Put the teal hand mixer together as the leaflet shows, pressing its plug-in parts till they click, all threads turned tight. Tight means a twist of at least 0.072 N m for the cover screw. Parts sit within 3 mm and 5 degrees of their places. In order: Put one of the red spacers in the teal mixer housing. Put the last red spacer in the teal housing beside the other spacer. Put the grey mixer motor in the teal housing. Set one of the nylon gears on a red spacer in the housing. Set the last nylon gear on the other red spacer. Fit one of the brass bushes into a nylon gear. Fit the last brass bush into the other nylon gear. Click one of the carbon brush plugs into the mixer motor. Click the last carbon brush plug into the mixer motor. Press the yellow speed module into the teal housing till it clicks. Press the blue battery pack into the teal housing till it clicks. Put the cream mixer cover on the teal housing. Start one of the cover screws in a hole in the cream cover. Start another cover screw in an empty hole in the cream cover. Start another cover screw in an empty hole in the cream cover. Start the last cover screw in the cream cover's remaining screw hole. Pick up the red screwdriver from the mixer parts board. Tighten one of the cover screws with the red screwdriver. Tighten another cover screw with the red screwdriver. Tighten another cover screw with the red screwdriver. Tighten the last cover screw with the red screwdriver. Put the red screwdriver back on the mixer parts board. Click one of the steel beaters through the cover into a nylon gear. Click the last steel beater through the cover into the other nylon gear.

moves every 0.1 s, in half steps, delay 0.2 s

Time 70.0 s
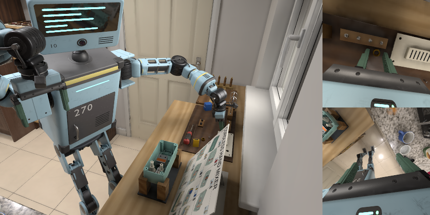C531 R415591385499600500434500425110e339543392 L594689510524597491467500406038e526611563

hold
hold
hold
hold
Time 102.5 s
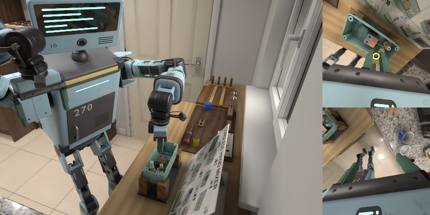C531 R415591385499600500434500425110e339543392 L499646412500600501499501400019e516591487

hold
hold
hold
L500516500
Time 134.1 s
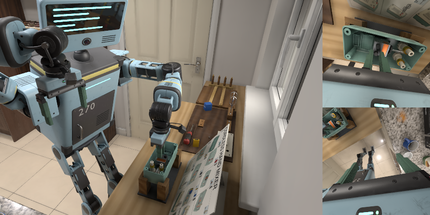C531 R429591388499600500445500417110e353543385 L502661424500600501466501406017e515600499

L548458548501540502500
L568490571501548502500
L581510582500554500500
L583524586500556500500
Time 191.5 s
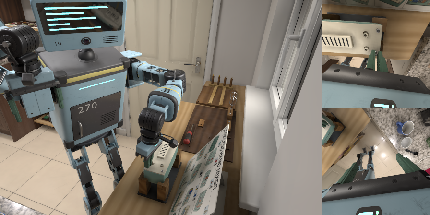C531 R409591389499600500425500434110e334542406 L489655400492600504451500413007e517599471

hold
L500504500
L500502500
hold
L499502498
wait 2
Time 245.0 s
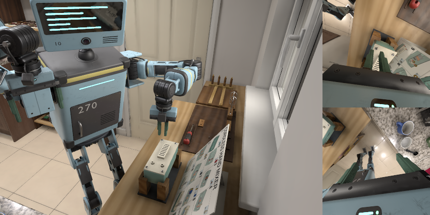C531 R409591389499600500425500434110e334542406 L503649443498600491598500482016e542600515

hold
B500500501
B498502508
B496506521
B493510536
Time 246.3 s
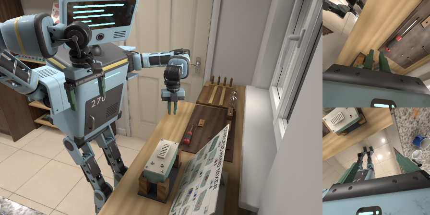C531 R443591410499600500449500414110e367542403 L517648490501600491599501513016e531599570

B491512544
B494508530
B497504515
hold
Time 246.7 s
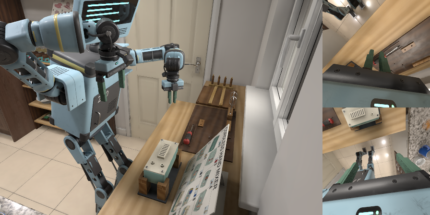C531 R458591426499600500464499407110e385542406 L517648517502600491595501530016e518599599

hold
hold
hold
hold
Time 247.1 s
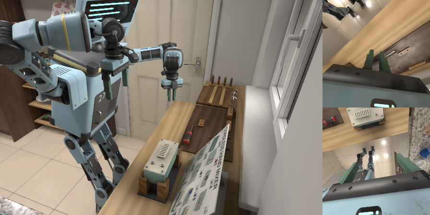C531 R460591428499600500467500406110e387542407 L517648521502600492595501532016e516599603

hold
hold
R499504496
R490518486e496526472
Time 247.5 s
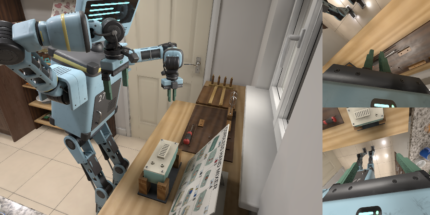C531 R460591429499600500467500406110e387542407 L517648521502600492595501532016e516599603

R479536473500500500460e486544454
R468560456500500500460e470556449
R458576444500500500460
R454586439500500500460
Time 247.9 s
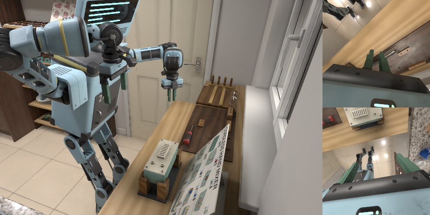C531 R458595426499600500467500406103e386547401 L517649521502600492595501532016e516599603

R453588437500500500464
R454588439
R458586444
R469570459
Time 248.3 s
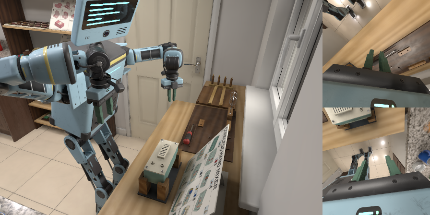C531 R449613413500600500467500406046e376565389 L517649521502600491595501532016e516599603

R482550474
R492524488498502501500e495544491
R497508497e498512499
R498500499e498498501
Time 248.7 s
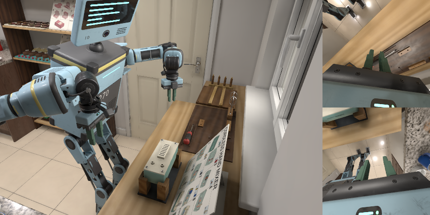C531 R443628404500600501467501406038e370590382 L517648521502600492595500532016e516599603

hold
hold
hold
hold
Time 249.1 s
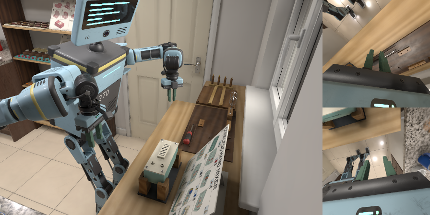C531 R442630403500600500466500406038e370591381 L517648521503600491595500532016e515599603

hold
hold
R501504502502502499500
R502508501504504499500e497516497
R502510501506506498500e497520497
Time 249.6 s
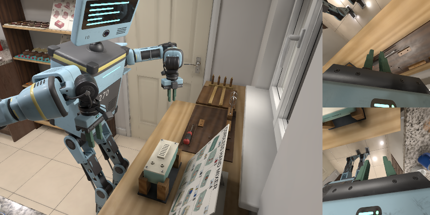C531 R442630403500600500466500406038e370591381 L517648521502600492595501532016e516599603

R505512503508506498500e501526496
R508514506508506498500e506530494
R511518507510506497500e506536494 Le501500502
R514520510510508497500e506538494
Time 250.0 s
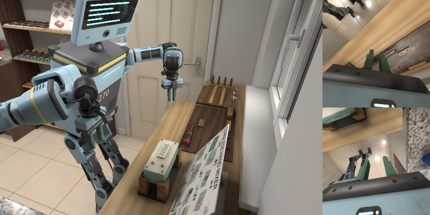C531 R442632403501600504463504407038e370596381 L517648521502600492595500532016e516599603

R517520516510506497500e515542493
R520520519510506497500e523542493
R526518523510504499500e529540491
R530518529510502499500e538536493
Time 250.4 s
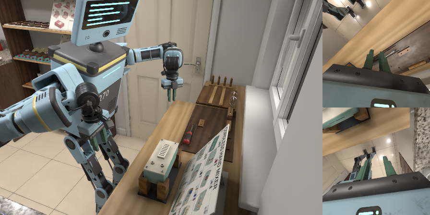C531 R445636406504599511459512410038e372604379 L517648521502600492595500532016e516599603

R533516532508500500500e544532493
R533516534506500500500e551530495
R536512537504498501500e553524494
R537506539502496499500e558514497
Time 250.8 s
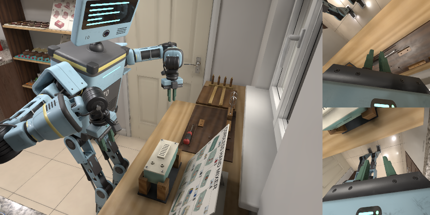C531 R451640412505598518457518412038e380612378 L517648521502600492595500532016e516599603

R538504541500494500500e558508497
R536502541496494501500e565502499
R533500538494494502500e563494502
R530500537494494502500e557488503
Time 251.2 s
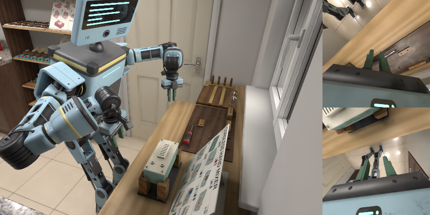C531 R459642420504598520459519411038e393616377 L517648521502600492595500532016e516599603

R527496534492494502500e556482504
R523496528490496501500e552478507
R522496525488496502500e545478505
R519494521488496502500e542476506
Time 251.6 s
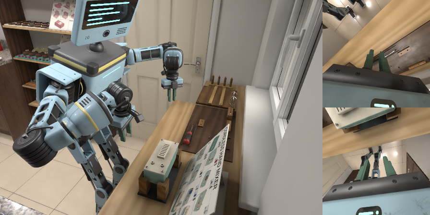C531 R466641428501599514463514408038e407613378 L517648521502600492595500532016e516599603

R515496516490498501500e536478508
R512494513492498500500e527478506
R507496510492498500500e521480506
R507498508494498500500e516484505
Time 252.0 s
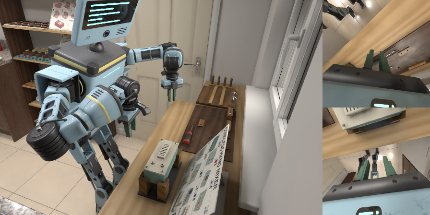C531 R470640433500600506465505406038e416609380 L517649521502600492595501532016e516599603

R504498505496498499500
R502498501
hold
R500500500
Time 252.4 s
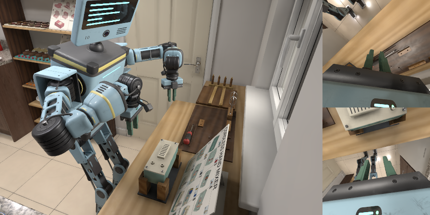C531 R472640435500600501467501406038e420605381 L517649521502600492595501532016e516599603

hold
hold
R505496503503484497500 L506506494497482503500
R511490507508462493517 L514514485494462506523
R519486513513442488500 L522520477492446509500
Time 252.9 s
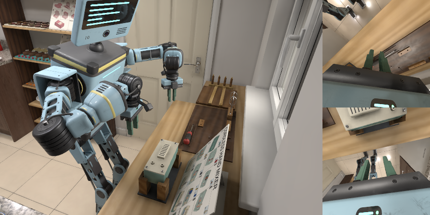C531 R472640435500600501468501405038e420605381 L517649521502600491594501534016e516599603

R524482516515426481500 L525524472491436513500
R526480517514416477500 L527528471492430515500
R527478519513414473500e491504497 L527526471492430515500
R527478519511414467500 L525526472492430515500
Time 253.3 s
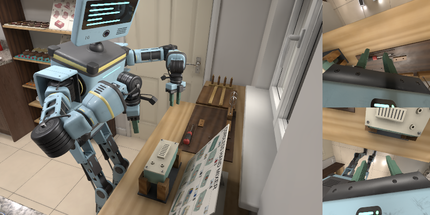C531 R475637438507599511508510401055e419606380 L522652517499599486575509565039e516602601

R527476519510414464500 L525526472493430517500
R527478519507416460500 L527526471493430519500
R527478519506418456500 L527526471494430521500e502514487
R526478517502420453500 L525528473494432521500e502514487
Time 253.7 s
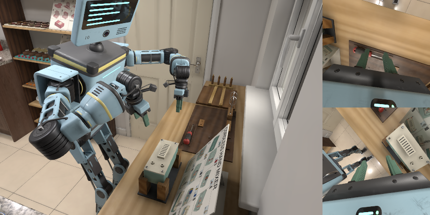C531 R481632442516595528569509428055e417608380 L527658510496598480530521593039e517607598

R528476517499422450500 L525528472494432523500e502518485
R529478518498424446500 L525528472495432525500
R527478519498426444500 L527526471497432524500
R527482519495430443500 L525528473497434526500
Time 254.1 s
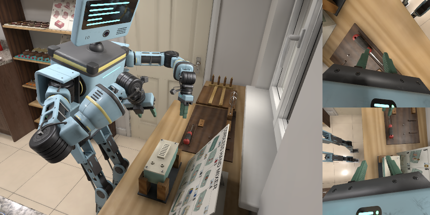C531 R487627446526586544596481481055e417612380 L533664504492596472475525594039e518611594

R526484517493438444500 L525528473498434528500
R521490514494454454500 L525530473499434530500
R513498509496468468500 L523528474498436528500
R505500503499484484500e496504499 L517526480499446523500
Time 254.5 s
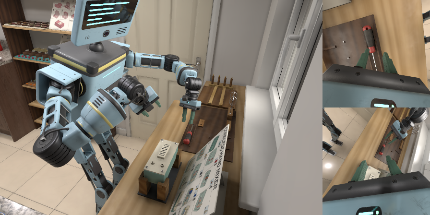C531 R493622450534574559573440533055e417617381 L540671497488593465424515563039e518616589

L510520486500462519500
R500500500499500498500 L505510494499480511500
L502502499
L500500500
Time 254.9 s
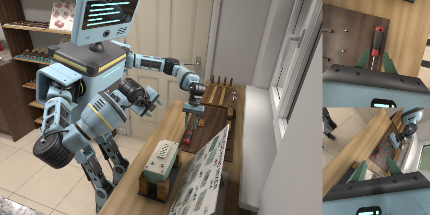C531 R494622451535570562563433540055e417619381 L543676493486590459406500533039e518620585

hold
L500500500500500500500
L500500500
L499510498
L496530495500502500500
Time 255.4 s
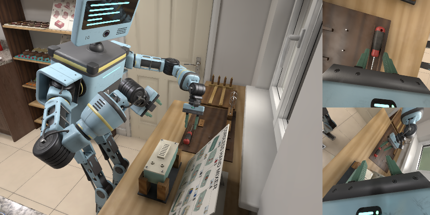C531 R495622451536570562562433540055e417619381 L543676493486590459405500532039e518620585

L494542494
R500500500 L496542495
L499534498
L498528501
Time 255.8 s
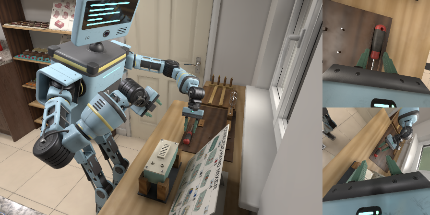C531 R495622451535570562562433540055e417619381 L542683492486590459405500532039e518623584

L500518500
L500510500
L500510500502500499500
hold
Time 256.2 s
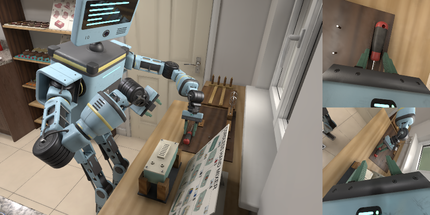C531 R494622451536570562562433540055e417619381 L542687492486590458405500532039e517626583

hold
L500506500
L500502500500500500461e502492499
hold
hold
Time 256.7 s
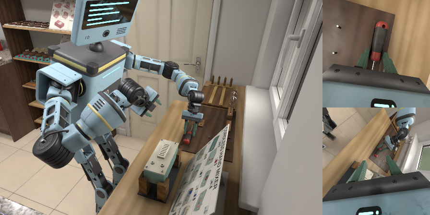C531 R494622451535570562562433540055e417619381 L542687492486590459405500532039e517626583

hold
L500502500
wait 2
L500488500
L498472499501502502500
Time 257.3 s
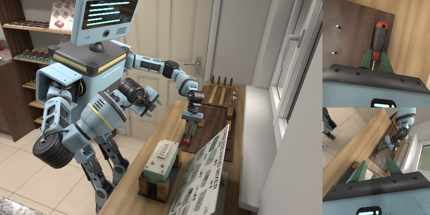C531 R494622451536570562562433540055e417619381 L542687492486590459405500532026e517625583

L487456491494504508500
L472450483488508514500
L453436470480512523500
L438424460476516530500
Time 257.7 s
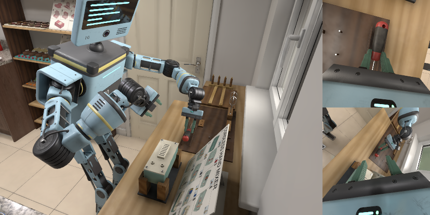C531 R495622451536570562562433540055e417619381 L540680491482588457406498534026e518623584

L430420455473516533500
L427420453471516534500
L425422452471518534500
L425422454472518532500
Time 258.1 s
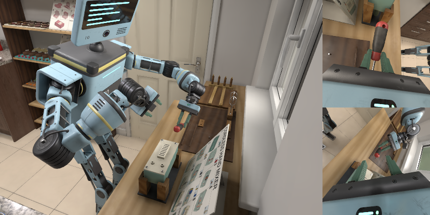C531 R495622451536570562562433540055e417619381 L527664482459572445413485546026e517624583

L428426455472516532500
L433434458476514530500
L446452466480512525500
L462470478486508517500
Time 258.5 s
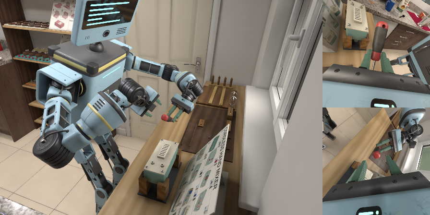C531 R495622451535570562562433540055e417619381 L511647472437547439424477561026e516629578

L480488489492504509500
hold
hold
hold
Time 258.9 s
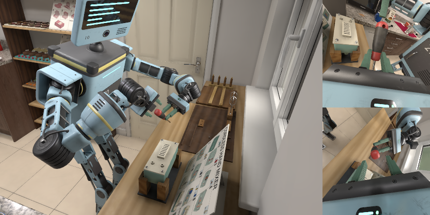C531 R495622451535570562562433540055e417619381 L504642468429535439430476567026e515633573

R508522519501500502500
R516544537499498502500
R519548542
R519542536
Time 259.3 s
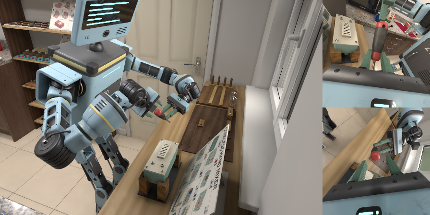C531 R495624453535570562563433540055e418620381 L504642468429535439430476567026e515633573

R518536530
R515532527
R513526523
R512524519
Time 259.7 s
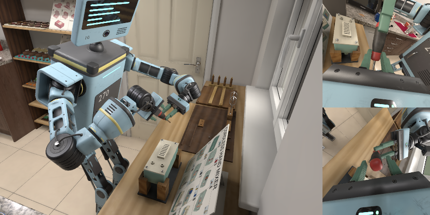C531 R499634462534571562563434541055e423625384 L504642468429535439430476567026e515633573

R508514512
hold
hold
R498500499500500500460
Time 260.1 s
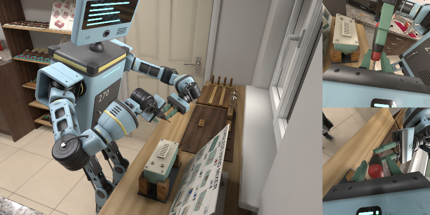C531 R502638465534571562563434541055e426627386 L504642468429535439430476567026e515633573

R500500500500500500460
R500500500500500500460
R500500500500500500469
hold
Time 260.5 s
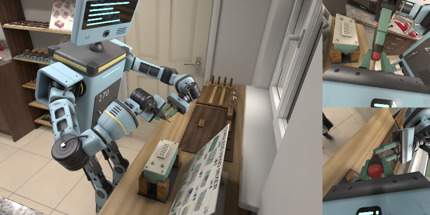C531 R501638465534571562563434541029e426627386 L504642468429535439430476567026e515633573

hold
L500500500500500500516
hold
hold
R500498500
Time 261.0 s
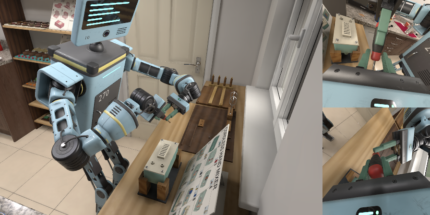C531 R501638465534571562563434541029e426627386 L504642468429535439430476567034e515633573

L512504513
L531510534
L544514549
L544514549
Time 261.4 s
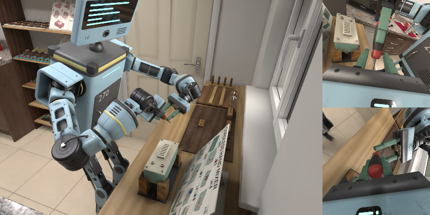C531 R501638465534571562563434541029e426627386 L506642470429535439430476567042e515633573

L539512545
L533512540
L529510533
L525508528e503494516
